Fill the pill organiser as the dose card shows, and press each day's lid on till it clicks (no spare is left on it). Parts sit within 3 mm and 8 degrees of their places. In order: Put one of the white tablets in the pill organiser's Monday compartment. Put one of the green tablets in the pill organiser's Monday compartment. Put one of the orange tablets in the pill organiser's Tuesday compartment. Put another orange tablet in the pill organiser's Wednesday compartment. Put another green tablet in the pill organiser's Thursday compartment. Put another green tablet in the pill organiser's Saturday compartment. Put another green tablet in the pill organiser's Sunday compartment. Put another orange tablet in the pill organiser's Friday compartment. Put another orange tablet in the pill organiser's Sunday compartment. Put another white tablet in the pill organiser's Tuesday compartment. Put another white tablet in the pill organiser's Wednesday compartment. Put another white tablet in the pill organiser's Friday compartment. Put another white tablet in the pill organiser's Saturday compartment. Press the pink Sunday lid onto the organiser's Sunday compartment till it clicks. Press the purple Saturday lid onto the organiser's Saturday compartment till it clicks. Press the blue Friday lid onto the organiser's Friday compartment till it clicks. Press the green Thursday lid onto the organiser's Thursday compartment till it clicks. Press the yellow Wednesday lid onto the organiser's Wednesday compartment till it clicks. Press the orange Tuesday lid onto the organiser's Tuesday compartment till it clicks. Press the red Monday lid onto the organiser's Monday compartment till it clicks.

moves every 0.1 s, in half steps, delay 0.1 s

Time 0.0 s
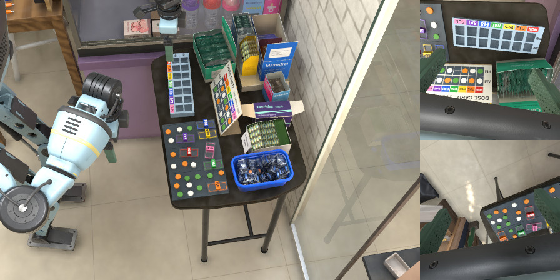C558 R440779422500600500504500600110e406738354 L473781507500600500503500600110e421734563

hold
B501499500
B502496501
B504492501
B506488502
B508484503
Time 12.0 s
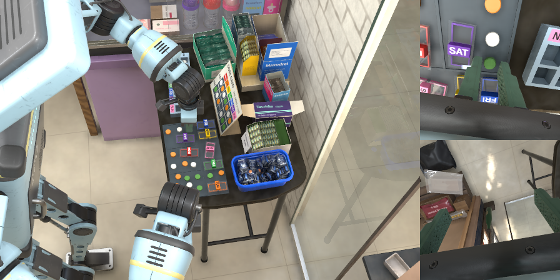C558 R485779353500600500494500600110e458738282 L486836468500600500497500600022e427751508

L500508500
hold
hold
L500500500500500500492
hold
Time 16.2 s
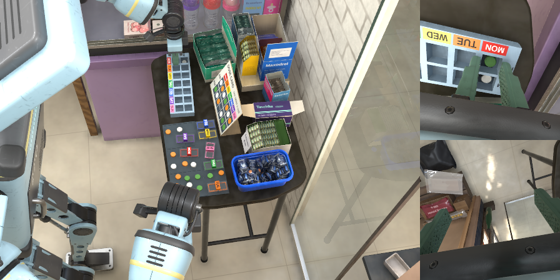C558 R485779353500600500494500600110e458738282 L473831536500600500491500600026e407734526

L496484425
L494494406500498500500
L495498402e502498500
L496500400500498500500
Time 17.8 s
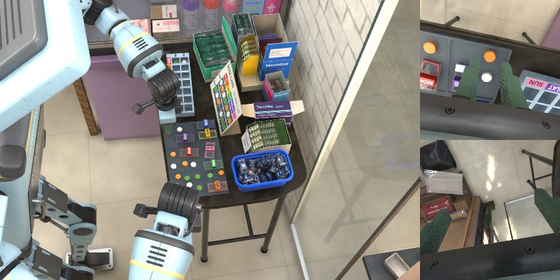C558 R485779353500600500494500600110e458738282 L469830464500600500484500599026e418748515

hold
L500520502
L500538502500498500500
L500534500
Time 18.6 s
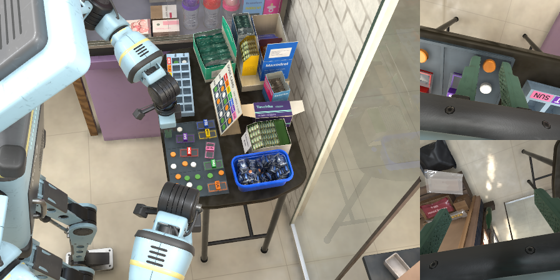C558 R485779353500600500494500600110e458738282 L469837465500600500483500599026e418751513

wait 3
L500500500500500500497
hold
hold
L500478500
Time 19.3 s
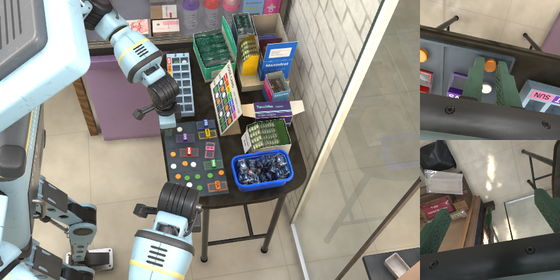C558 R485779353500600500494500600110e458738282 L469837465500600500483500599016e418751514

L501458506
L507456537
L513466571
L518480593
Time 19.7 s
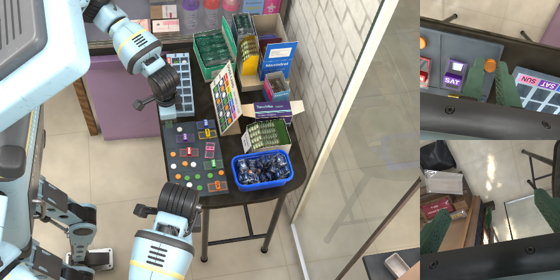C558 R485779353500600500494500600110e458738282 L471828473500600500483500599016e415745519

L520494604
L521500606
L521500608e490472516
L521500608e495476513
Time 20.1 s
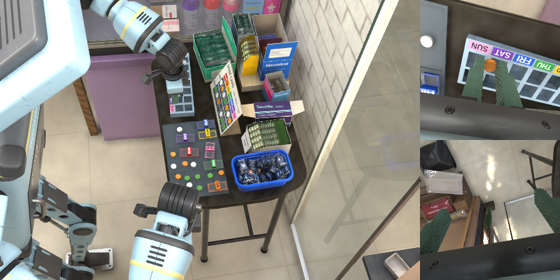C558 R485779353500600500494500600110e458738282 L475827493500600500483500599016e412740522

L521500608500500500500
L518504603
L520504604
L515508588
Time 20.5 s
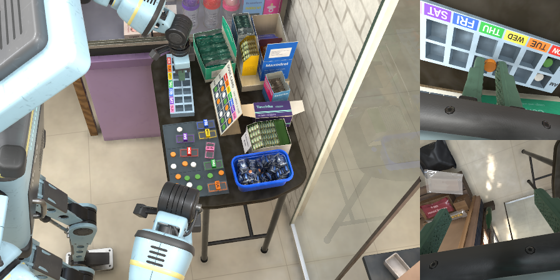C558 R485779353500600500494500600110e458738282 L480828520500600500483500599016e412736524

L513510565
L508506535
L503502511
hold
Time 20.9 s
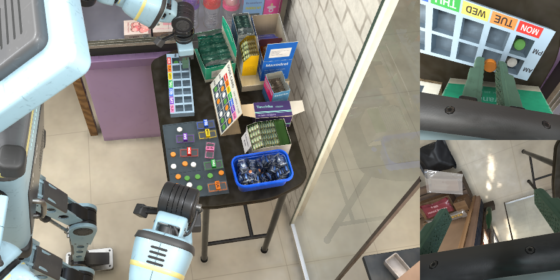C558 R485779353500600500494500600110e458738282 L481829529500600500483500599016e414738523

hold
hold
hold
L498514500
L498526500
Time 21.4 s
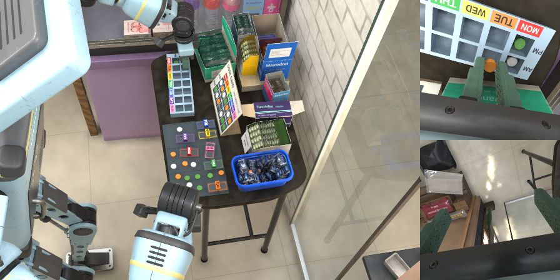C558 R485779353500600500494500600110e458738282 L481830529501600500483500599016e414738522

L500522500
L500510502500500500510
hold
hold
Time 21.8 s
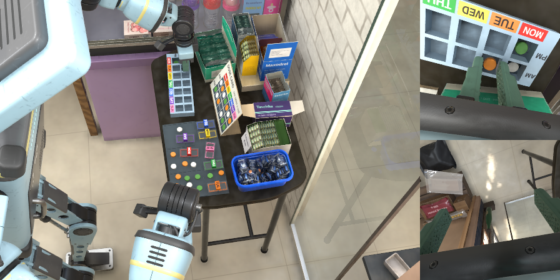C558 R485779353500600500494500600110e458738282 L481833529500600500483500599026e415740521

hold
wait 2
L501482496
L499466485
L496468456
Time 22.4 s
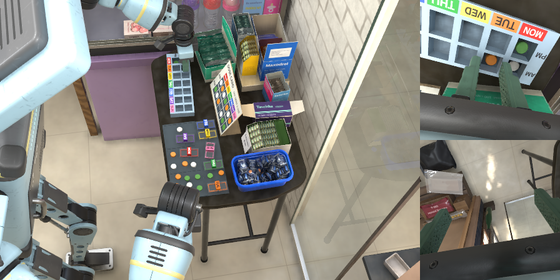C558 R485779353500600500494500600110e458738282 L481830528500600500483500599026e413738523

L493484422
L491494403e500496502
L492498399e507500498
L494500400
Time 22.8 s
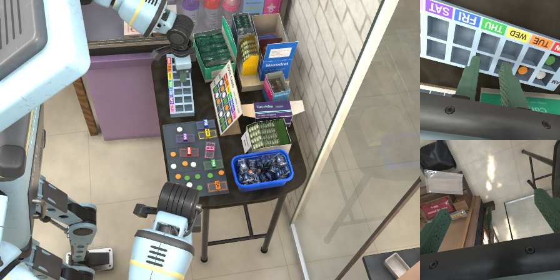C558 R485779353500600500494500600110e458738282 L479827509500600500483500599026e412737524

L492502397
L490500401
L490500399
L492500401
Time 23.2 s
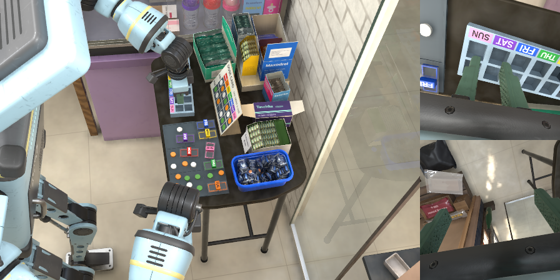C558 R485779353500600500494500600110e458738282 L477827486500600500483500599026e416741520

L492500399
L492500399
L492502399e533528465
L492504399e537528460
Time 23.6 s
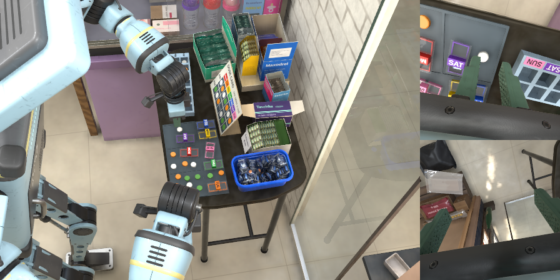C558 R485779353500600500494500600110e458738282 L476827466500600500483500599026e420747515

L492506401
L494510416
L495512439
L496508466
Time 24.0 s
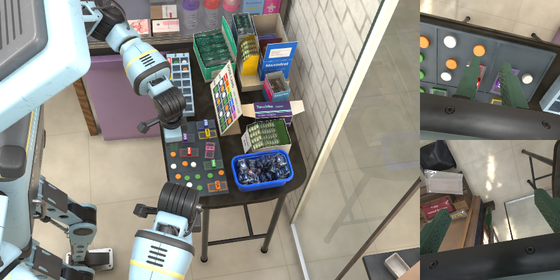C558 R485779353500600500494500600110e458738282 L474829447500600500483500599026e427753506

hold
hold
hold
L500524500
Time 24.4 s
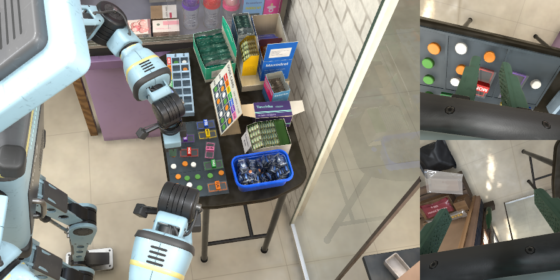C558 R485779353500600500494500600110e458738282 L474830444500600500483500599026e428755503

L500542498
L500536498
L502518499
hold
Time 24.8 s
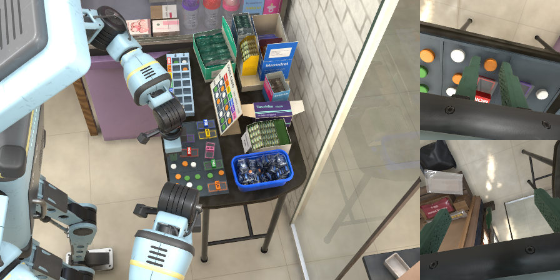C558 R485779353500600500494500600110e458738282 L474836444500600500483500599026e428758501

hold
L500500500500500500487
hold
hold
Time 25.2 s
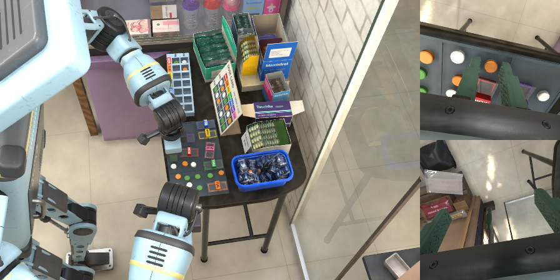C558 R485779353500600500494500600110e458738282 L474837444500600500483500599016e428758501

hold
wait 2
L500480502
L500460508
L501456537
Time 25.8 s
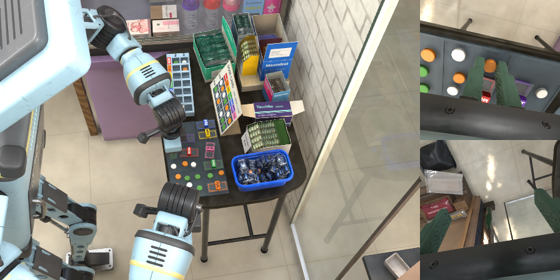C558 R485779353500600500494500600110e458738282 L474833444500600500483500599016e428756502

L501466572e479458550
L501480595
L501494603
L500500607
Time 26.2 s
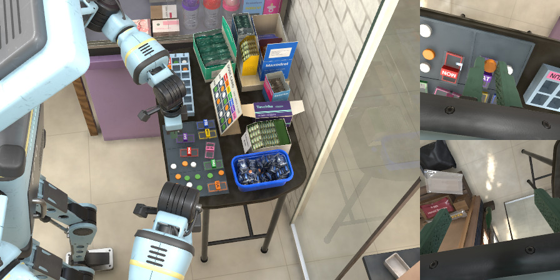C558 R485779353500600500494500600110e458738282 L474828463500600500483500599016e421748514

L500500607
L500500607
L500500607
L501500605
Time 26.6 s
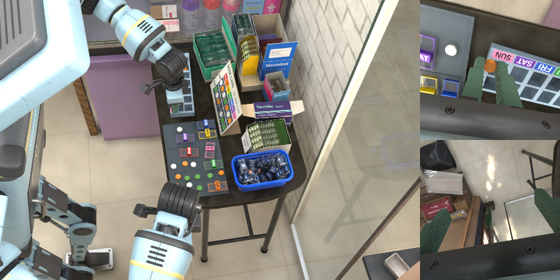C558 R485779353500600500494500600110e458738282 L474828487500600500483500599016e413741522

L500502607e480468522
L500502607
L503502606
L501506587
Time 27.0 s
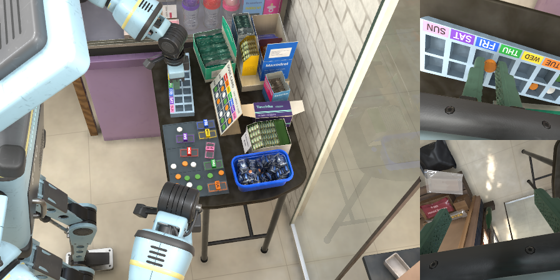C558 R485779353500600500494500600110e458738282 L475828508500600500483500599016e410736525

L500508566
L499506537
hold
L500500500
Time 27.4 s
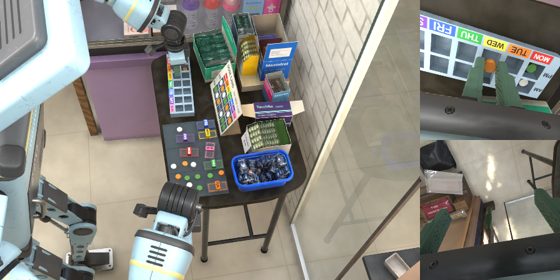C558 R485779353500600500494500600110e458738282 L475829520500600500483500599016e408735526

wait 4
L502500499
hold
hold
hold
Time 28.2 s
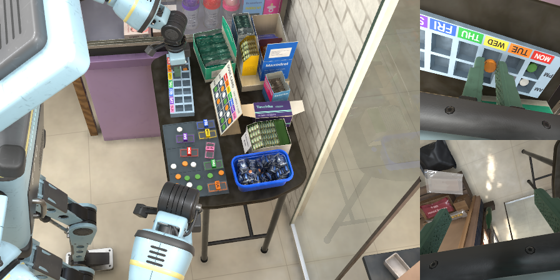C558 R485779353500600500494500600110e458738282 L475829520500600500483500599016e409735526

L498514500
L498526500
L498522500
L500508500500500500510
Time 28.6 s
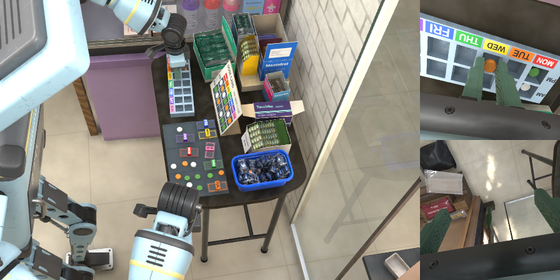C558 R485779353500600500494500600110e458738282 L475833520500600500483500599016e409737524

L500502500
hold
hold
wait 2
L501482494
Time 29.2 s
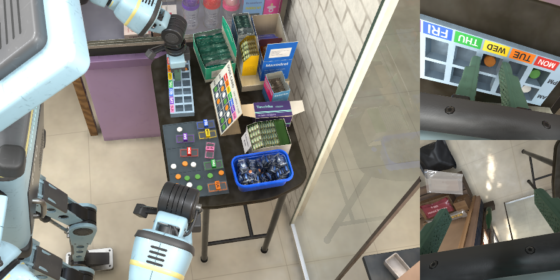C558 R485779353500600500494500600110e458738282 L475833520500600500483500599026e409737524

L504466484
L509470455
L513486421
L519496406
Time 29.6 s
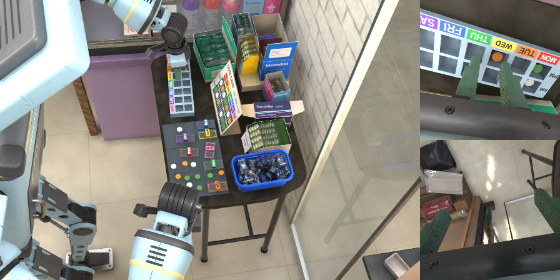C558 R485779353500600500494500600110e458738282 L476828513500600500483500599026e410736525

L520498402
L521500400e537520476
L521500398
L521500400
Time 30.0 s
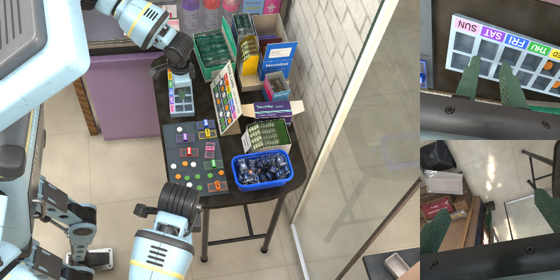C558 R485779353500600500494500600110e458738282 L480828493500600500483500599026e415740521

L518500401
L519500400
L521500400
L521500400
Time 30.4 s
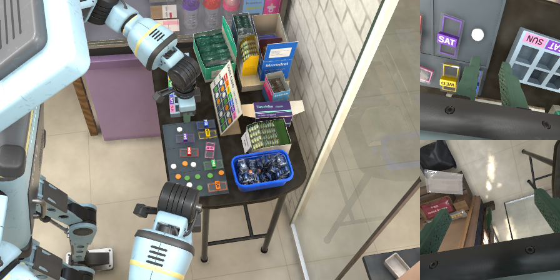C558 R485779353500600500494500600110e458738282 L485828468500600500483500599026e427748510

L518500401e546522446
L518500401e547520442
L521500400e544522437
L519504400e542522430
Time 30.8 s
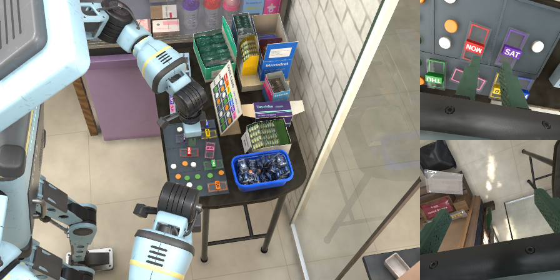C558 R485779353500600500494500600110e458738282 L489828449500600500483500599026e435752500

L520506404
L516510417
L511512439
L506506467
